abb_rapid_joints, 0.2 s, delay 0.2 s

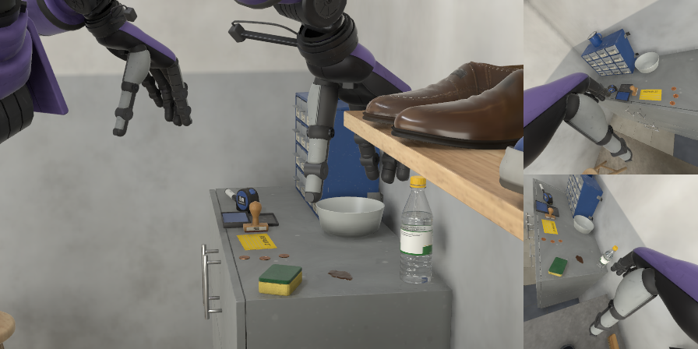R joints 28 144 -43 124 -36 24 161, 492 -732 1074, 0 0 -100, 100 0 0, 168, tips 26 -19 216, 37 182 218, 7 183 219, -22 184 213, -49 181 180. L joints 105 7 -77 105 65 -105 92, 656 -101 1102, 0 0 -100, -100 0 0, 168, tips 26 19 216, 37 -182 218, 7 -183 219, -22 -184 213, -49 -181 180. Torso joints 377. Camera -622 -1435 1350, 77 61 -20, 62 -78 -1
T_ROB_R: MoveAbsJ [27.5,143.9,-43.1,123.7,-35.8,23.6,160.8], vmax, fine, tool0;
T_ROB_R: g_MoveTo 168.0;
T_ROB_R: Set_thumb [26.1,-18.5,216.2];
T_ROB_R: Set_index [36.9,182.4,218.3];
T_ROB_R: Set_middle [6.9,183.1,219.3];
T_ROB_R: Set_ring [-21.9,183.8,212.8];
T_ROB_R: Set_little [-49.1,180.7,180.0];
T_ROB_L: MoveAbsJ [105.3,6.6,-76.9,104.6,65.0,-105.0,91.6], vmax, fine, tool0;
T_ROB_L: g_MoveTo 168.0;
T_ROB_L: Set_thumb [26.4,18.5,216.2];
T_ROB_L: Set_index [36.8,-182.5,218.3];
T_ROB_L: Set_middle [7.0,-183.1,219.2];
T_ROB_L: Set_ring [-21.9,-183.9,212.8];
T_ROB_L: Set_little [-49.0,-180.9,180.0];
Set_torso [377.2];

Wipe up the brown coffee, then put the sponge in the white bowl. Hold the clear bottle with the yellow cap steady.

T_ROB_R: MoveAbsJ [31.6,145.5,-41.4,122.0,-33.6,29.2,160.3], vmax, fine, tool0;
T_ROB_L: MoveAbsJ [103.8,5.5,-73.5,104.9,62.5,-108.8,90.3], vmax, fine, tool0;
Set_torso [337.2];
